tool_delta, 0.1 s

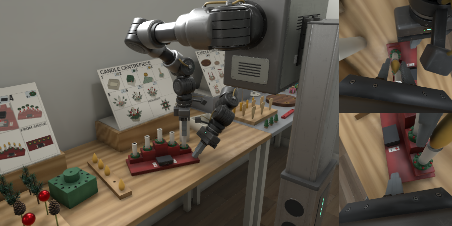R 101 620 1105, -58 78 -21, -33 0 94, 0. L 56 534 1162, 0 100 0, -4 0 -100, 29. Base. Camera 1432, -1 36 93, 100 2 0

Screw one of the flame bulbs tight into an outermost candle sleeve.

R497500503500499500501 L500500500501500438500
